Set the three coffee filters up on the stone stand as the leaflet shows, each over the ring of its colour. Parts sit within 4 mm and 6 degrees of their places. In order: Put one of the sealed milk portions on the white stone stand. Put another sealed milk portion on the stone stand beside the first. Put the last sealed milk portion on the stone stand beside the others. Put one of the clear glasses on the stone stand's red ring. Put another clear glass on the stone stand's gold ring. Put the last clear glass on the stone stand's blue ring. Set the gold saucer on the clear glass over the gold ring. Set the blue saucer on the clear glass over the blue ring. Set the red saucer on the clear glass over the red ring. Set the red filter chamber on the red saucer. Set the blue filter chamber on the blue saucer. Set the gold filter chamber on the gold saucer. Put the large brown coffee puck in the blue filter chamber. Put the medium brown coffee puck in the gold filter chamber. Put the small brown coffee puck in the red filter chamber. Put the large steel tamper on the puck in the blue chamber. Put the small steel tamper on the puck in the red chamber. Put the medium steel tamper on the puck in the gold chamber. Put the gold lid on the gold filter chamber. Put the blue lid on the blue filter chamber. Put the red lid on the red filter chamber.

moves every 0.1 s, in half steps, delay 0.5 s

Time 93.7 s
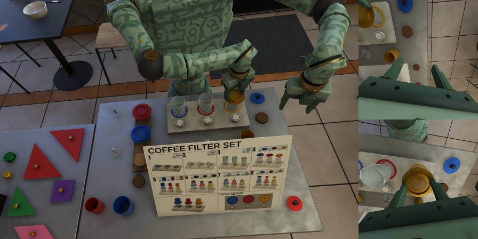C558 R538684388500600500591500541059e467621374 L581663354500600500597500475072e609618420

R493470499
R475464493
R450464486500500500503
R422474477
R398486471502500501504e401490474
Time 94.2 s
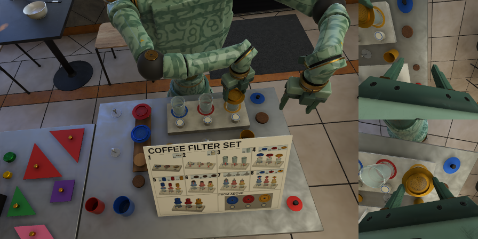C558 R538684388500600500591500541072e467621374 L581663354500600500597500475072e609618420

R388494469e392500479
R386496467500500503503e386500487
R388498469e384500496
R386500470
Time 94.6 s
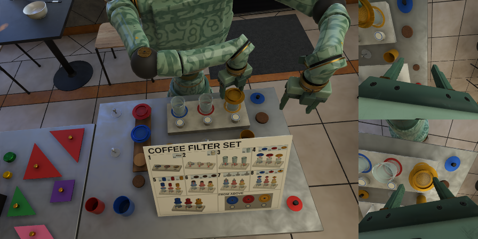C558 R533677387501600500591500541075e461616371 L581663354500600500597500475072e609618420

R385504469
R383506468
R385508469
R386510467
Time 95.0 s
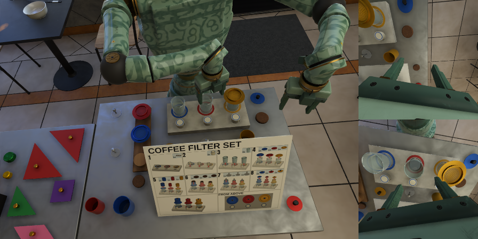C558 R511675380501600500591500541082e439615367 L581663354500600500597500475072e609618420

R386512467e395516550
R386516467
R386518470
R389520470
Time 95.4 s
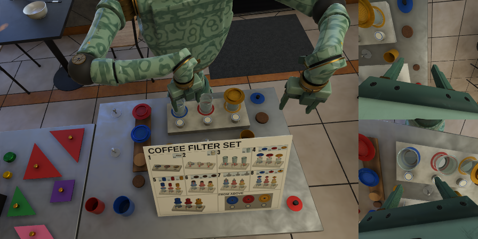C558 R487676372500600500591500541082e414615369 L581663354500600500597500475072e609618420

R402526472
R419532477
R450534486
R476532494
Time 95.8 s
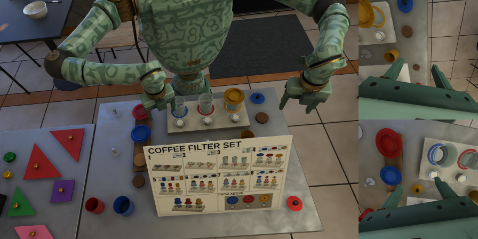C558 R464678365500600500591500541082e392618379 L581663354500600500597500475072e609618420

R496522499
hold
R500502500
hold
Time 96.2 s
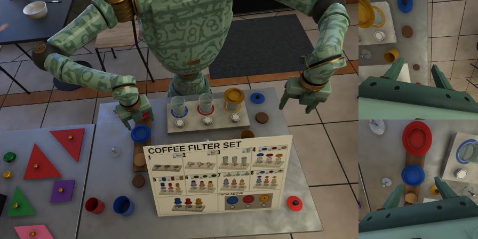C558 R445683360500600500591500541082e379620391 L581663354500600500597500475072e609618420

hold
hold
hold
R502508501
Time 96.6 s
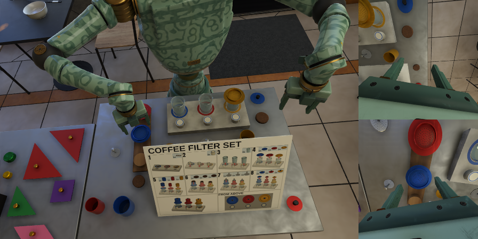C558 R440689358500600500591500541082e377622392 L581663354500600500597500475072e609618420

R502518501
R503532500
R503540500
R500536500
R500526500498500499490
R500514500
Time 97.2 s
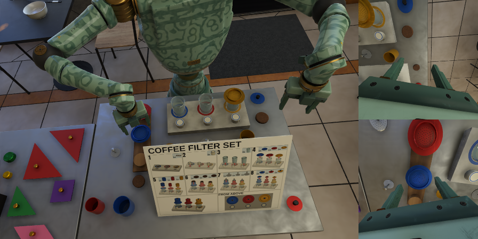C558 R441690358499600500591500541082e378622392 L581663354500600500597500475072e609618420

hold
hold
R500500500500500500487
hold
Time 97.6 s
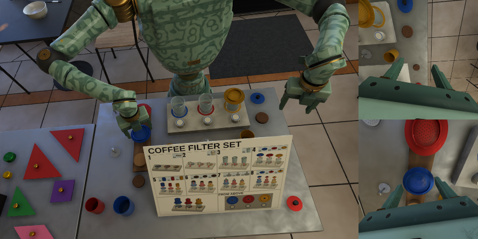C558 R441697358500600500591500541078e379625391 L581663354500600500597500475072e609618420

hold
hold
R499500502500500500492
hold
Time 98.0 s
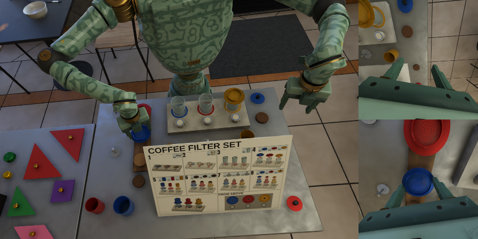C558 R441699358500600500591500541065e379626392 L581663354500600500597500475072e609618420

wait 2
R502486501
R505470504
R520448510
R538434522
R558430533
R573434539
R582438544
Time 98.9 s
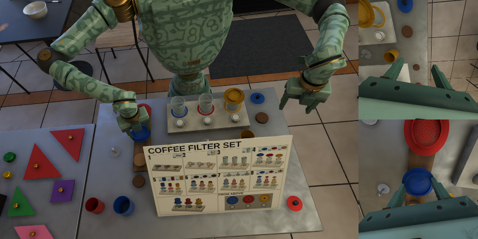C558 R441697358500600500591500541065e379626392 L581663354500600500597500475072e609618420

R586442546
R587448547
R583454547
R571470540
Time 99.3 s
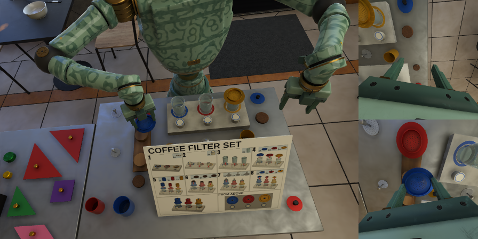C558 R450684363500600499591500541065e381621389 L581663354500600500597500475072e609618420

R555490530
R534510519
R515520509
R505518504
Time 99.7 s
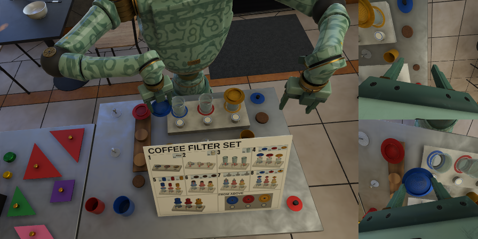C558 R468672373499600499591501541065e393615378 L581663354500600500597500475072e609618420

hold
R499502502
hold
hold
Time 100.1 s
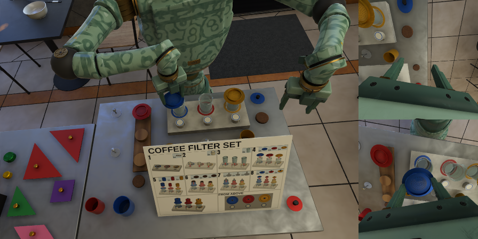C558 R478671378499600500591501541065e405612372 L581663354500600500597500475072e609618420

hold
R500500500
hold
hold
